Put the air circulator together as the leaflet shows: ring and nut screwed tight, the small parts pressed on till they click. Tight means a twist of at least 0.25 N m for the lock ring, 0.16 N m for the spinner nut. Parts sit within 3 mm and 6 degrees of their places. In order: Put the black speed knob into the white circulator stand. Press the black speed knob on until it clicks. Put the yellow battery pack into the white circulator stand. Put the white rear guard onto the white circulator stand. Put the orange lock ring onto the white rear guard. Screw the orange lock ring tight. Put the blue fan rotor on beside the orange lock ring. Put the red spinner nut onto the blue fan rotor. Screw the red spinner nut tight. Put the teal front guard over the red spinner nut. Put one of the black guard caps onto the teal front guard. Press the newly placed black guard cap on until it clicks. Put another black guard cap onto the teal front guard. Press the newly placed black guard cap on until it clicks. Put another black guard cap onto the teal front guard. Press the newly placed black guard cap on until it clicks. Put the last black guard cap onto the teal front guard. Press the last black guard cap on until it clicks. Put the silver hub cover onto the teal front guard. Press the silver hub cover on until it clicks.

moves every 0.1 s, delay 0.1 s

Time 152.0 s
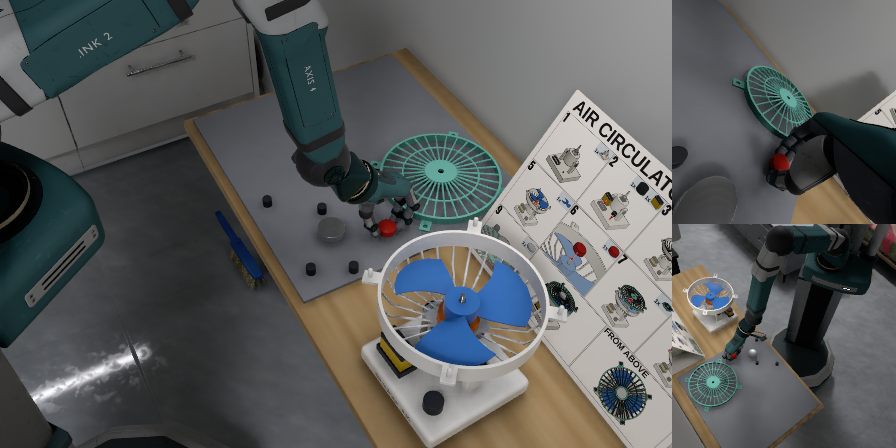C549 R519725449504600495585500553023t515528624i521566625m504567625e473589423

R503461488500502500500
R506455479500505500500
R509455471500507500500
R510456466500507501500
R511456465499508501500
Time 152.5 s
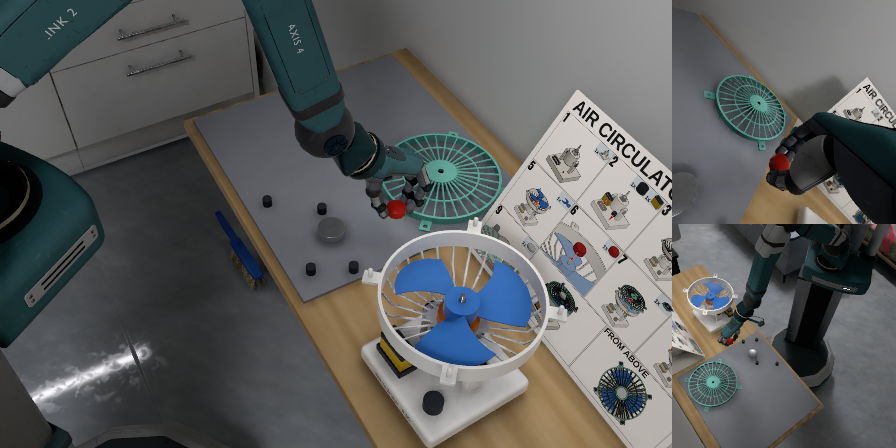C549 R521704439504600495589499546023t515528624i521566625m504567625e467571414

R511456464499508500500
R511457464500508500500
R512460462500508500500
R514464458499509501500
R515475452499510501500
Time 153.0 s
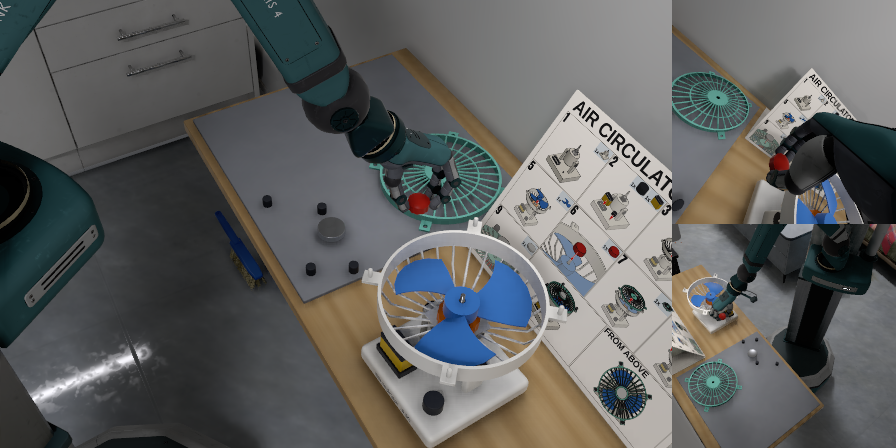C549 R526683423503600494594499533023t515528624i521566625m504567625e456555401

R516489447500512500500
R517500445500512500500
R518504445500512500500
R515506451499510500500
R511507463499507500500
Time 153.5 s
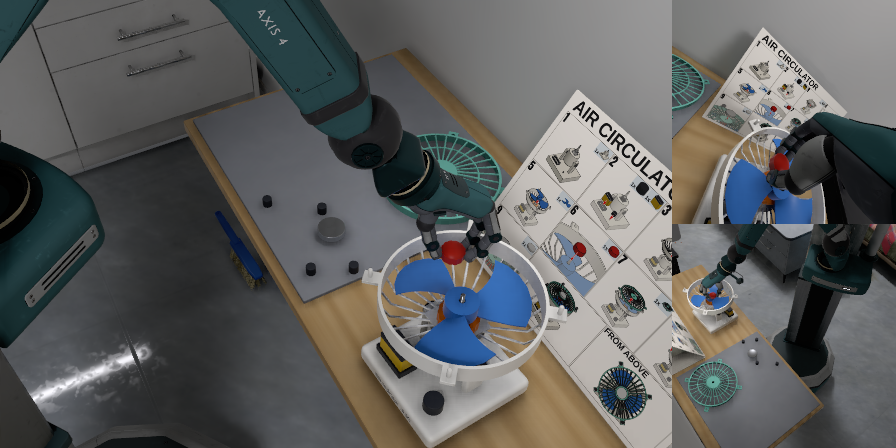C549 R535678394501600494599500511023t515528624i521566625m504567625e455553389

R507506477499504500500
R502503489500502500500
Rm500496498
hold
R500500499
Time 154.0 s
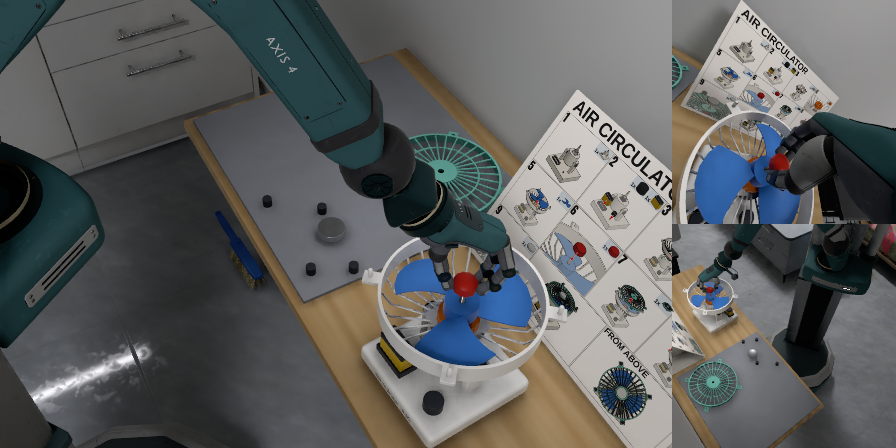C549 R537680386500600494600500506023t515528624i521566625m504566625e458555385

hold
hold
R501500500
hold
hold
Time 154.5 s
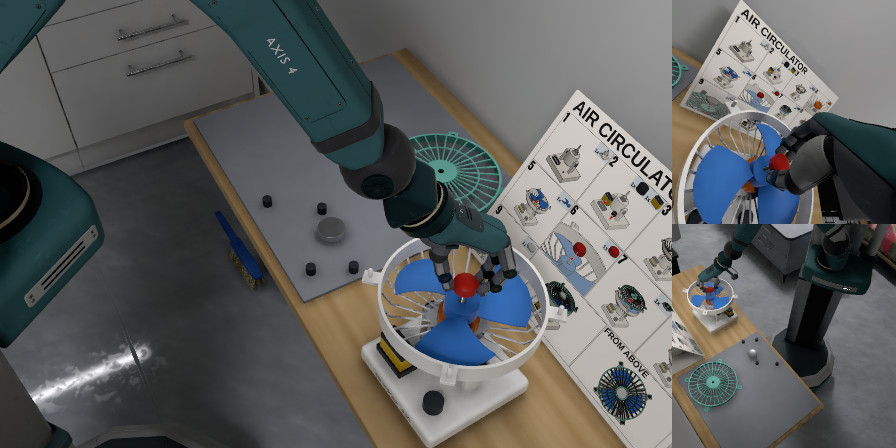C549 R538680385500600494600500506023t515528624i521566625m504566625e458555385

hold
hold
hold
hold
R499505500
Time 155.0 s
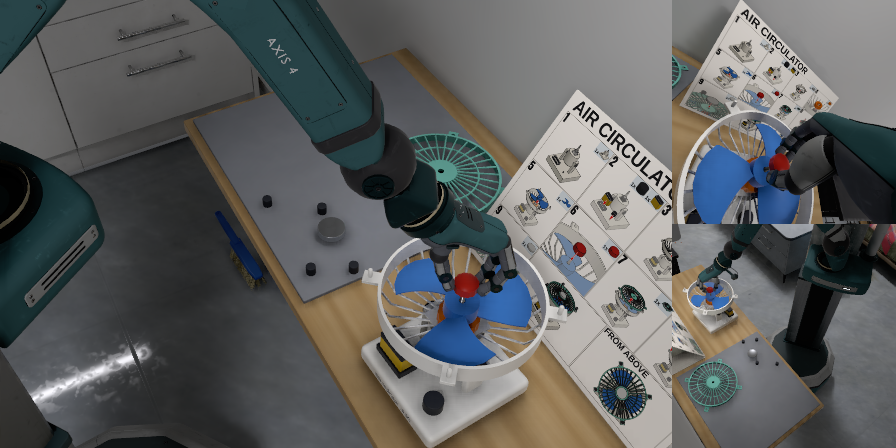C549 R538680385500600494600500506023t515528624i521566625m504566625e458555385

R498510501
R499510501500499499500
R500508501
R500506500500500500500
R500505500
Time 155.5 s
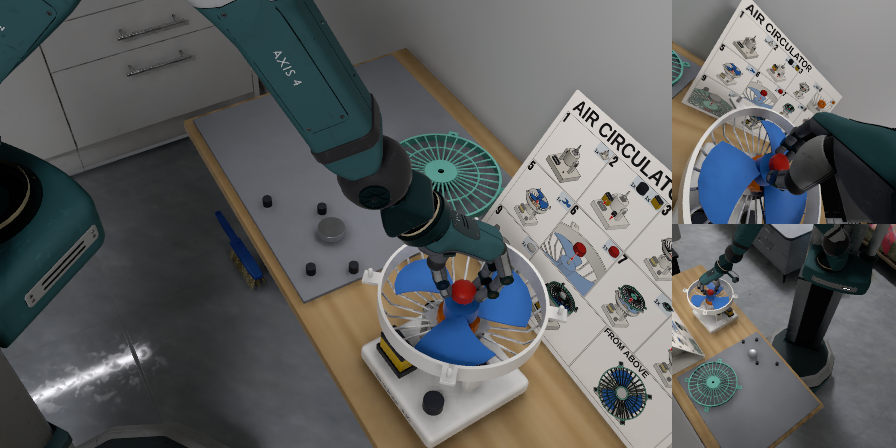C549 R537684386501600493600499506023t515528624i521566625m504566625e460557385

R500503500
hold
hold
R499501499502502500500
R499500499504505500500
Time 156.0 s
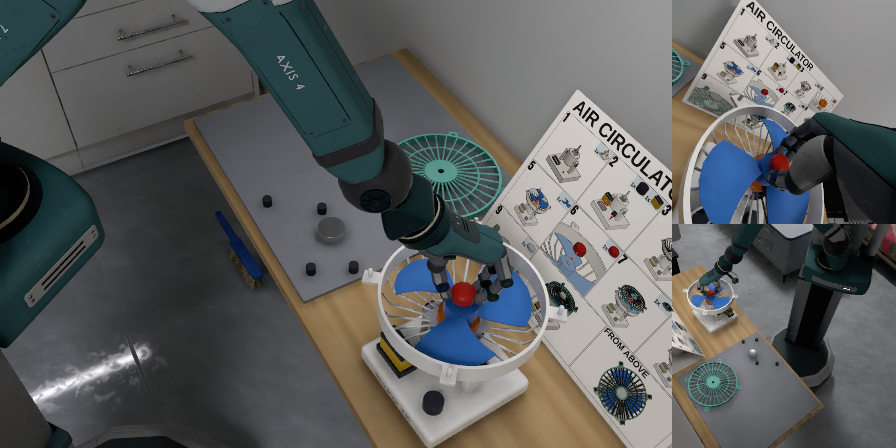C549 R537685386501600494600500506023t515528624i521566625m504566625e461558385

R499500499506509500500
R500500498508512500500
R500500498509513500500
R499500498509513499500
R499500498507510499500
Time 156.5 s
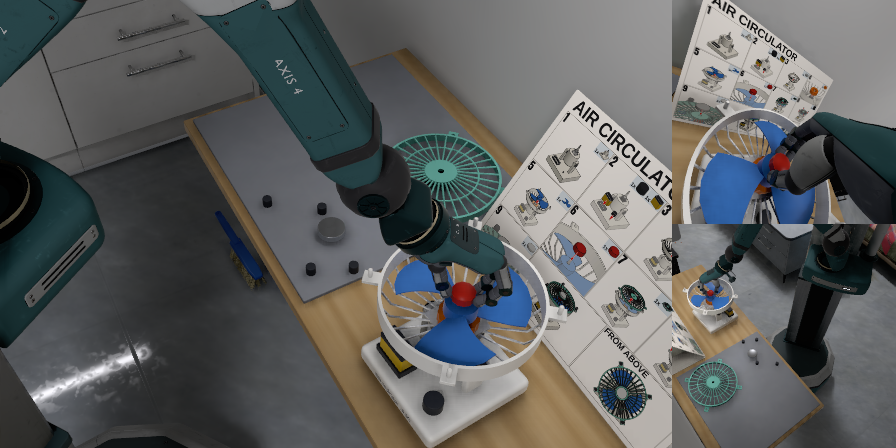C549 R538685386501600507599500487023t514528624i521566625m504566625e461558384

R499500498505506499500
R499500499502503499500
R499500499501501500500
hold
hold
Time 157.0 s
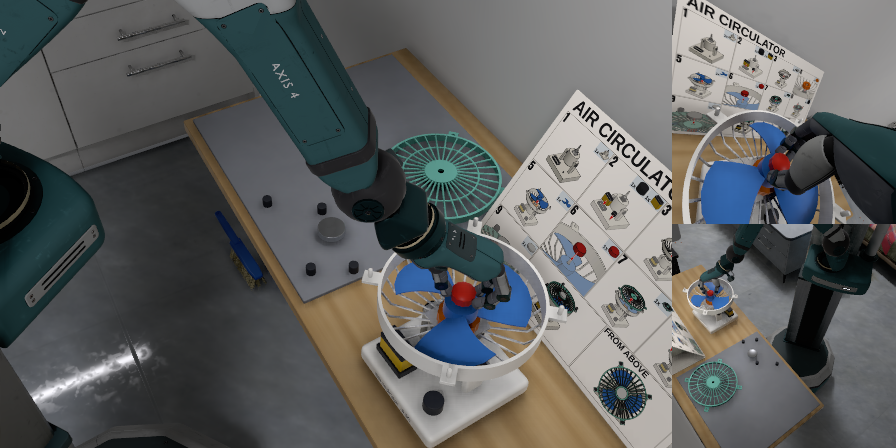C549 R538685386503599512598500478023t515528624i521566625m504566625e461558384

Rt501508498i500495499m501497499
Rt500503500i500498500m500499500
R500500500t500499500i500501500m500501500
Rt500497500i500503500m500503500
Rt500495500i500505500m500505500
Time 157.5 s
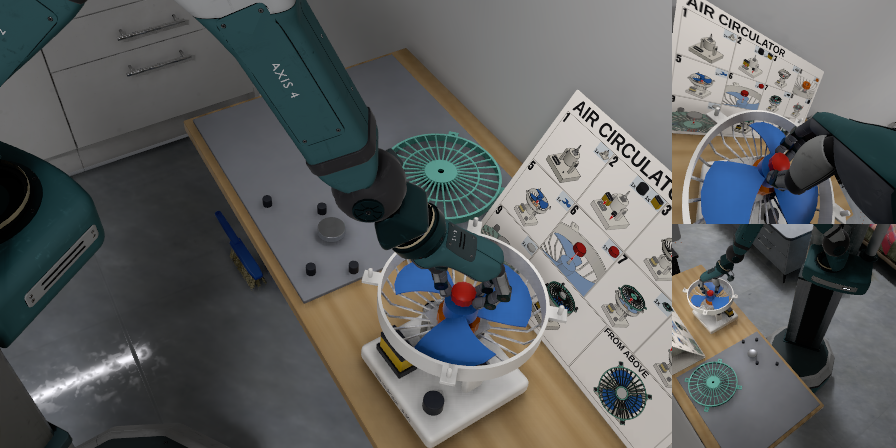C549 R537685385503599512598500478024t515528625i521567626m504567625e461558384

Rt500491499i500508499m500509500
Rt500493500i500505500m500505501
hold
Rt501499500
hold
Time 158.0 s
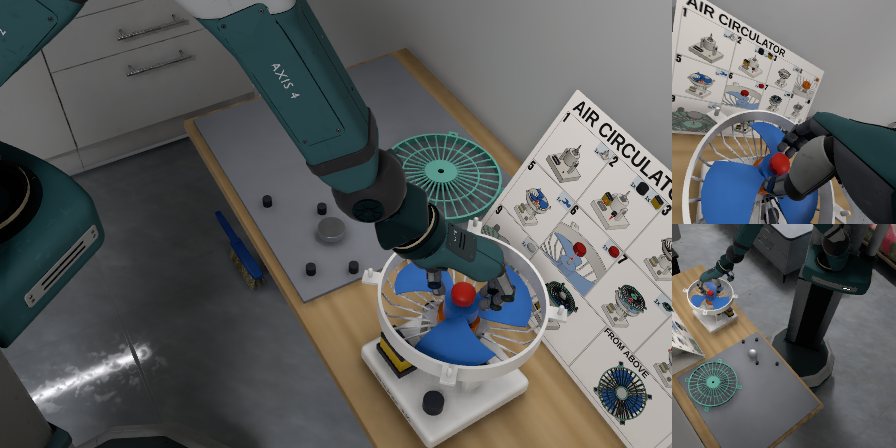C549 R537685385503599513598500478041t514519624i521574625m504575626e461558384

hold
hold
hold
R500500500498498500500
R500499500496495500500
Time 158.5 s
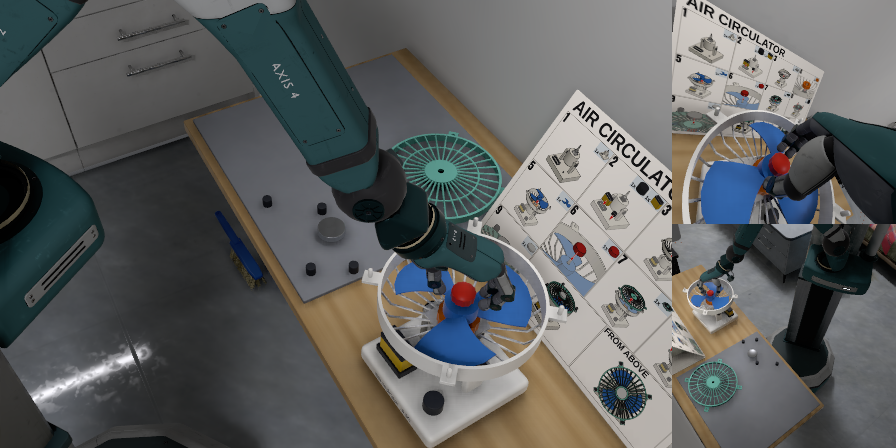C549 R537685385503599512598500479040t515519624i521574626m504575626e461558384

R500499501494491501500
R500499501492489501500
R501499501493490501500
R501499501495493501500
hold
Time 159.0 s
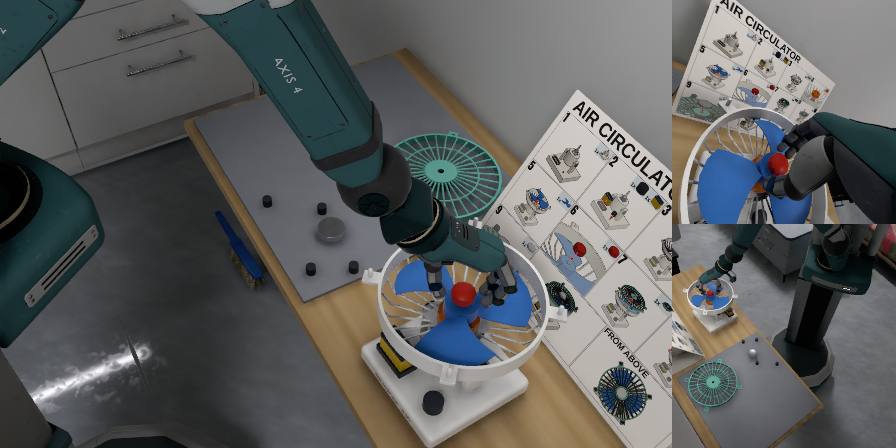C549 R538685385501600502600499493040t515519624i521574626m504575626e461558384

hold
hold
hold
R506500492500501500500
R512501487500502500500
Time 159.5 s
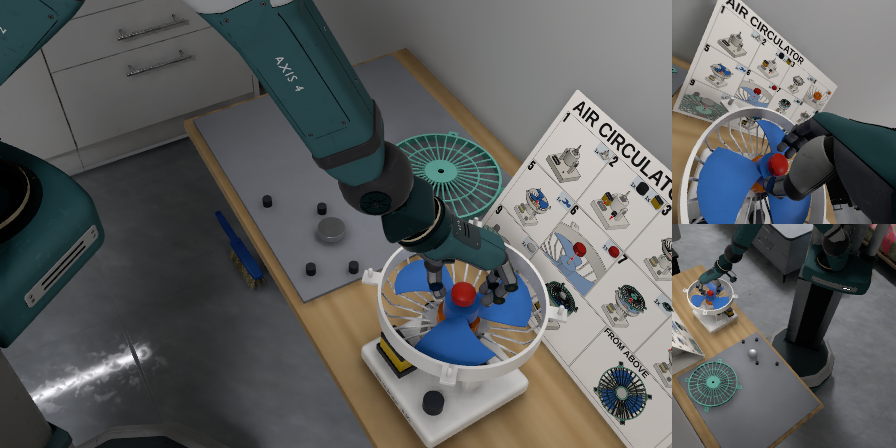C549 R538685385500600500600500496040t515519624i521574626m504575626e461558385

R510501496500501500500
R504500509500498500500t500501500
R501499517500496499500
R499500519500496499500t503505500
R489500516500497500500t504507500
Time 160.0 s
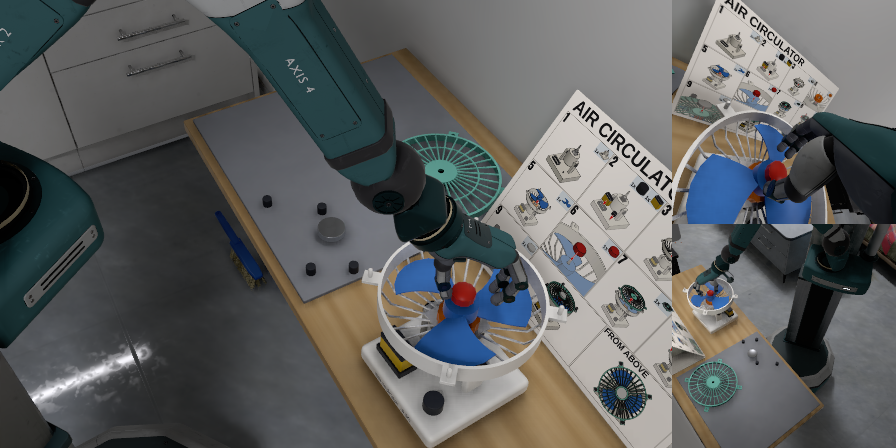C549 R541685387500600500600500498045t513515624i521574626m504575626e462559385

R478499510
R482498497500501500500t500501500
R492500484500504500500t499499500
R498501476500505500500m500497499
R501501474500505500500m500494499
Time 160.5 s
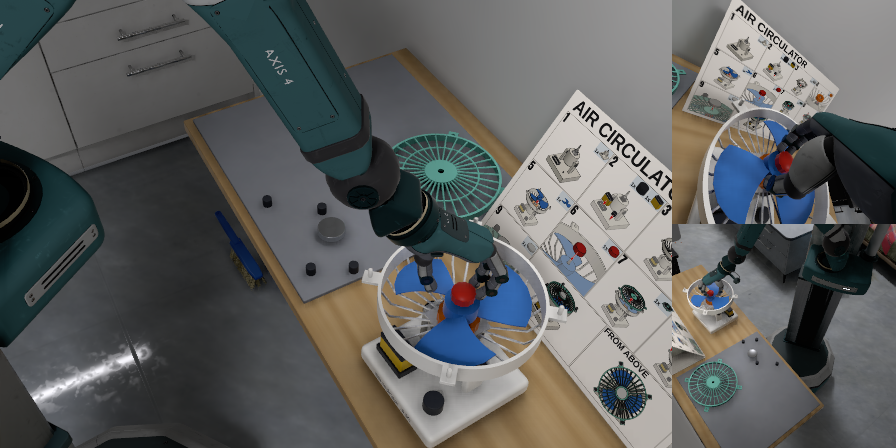C549 R535684386501600500600499497042t515520624i522575626m504579626e460557385

R511500484t500499500m500496499
R521501496i499496499m500499500
R518501508500498501500
R508501514500497500500m500501500
R501499517500497500500t502502500
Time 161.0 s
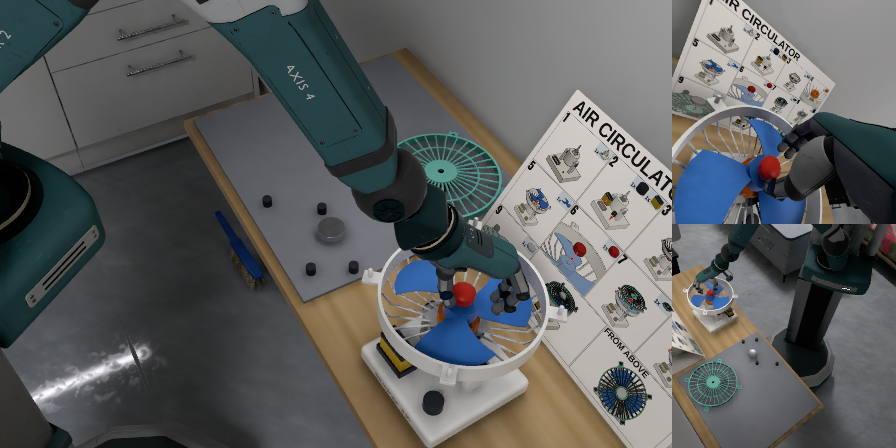C549 R541685383500600500600500495043t512516624i521574625m504574625e462559383

R499499518500497500500t504505500
R489500517500497500500t505506500
R478500511500498499500t503505500
R481499496500501499500t501501500
R492499483500504500500t499499500
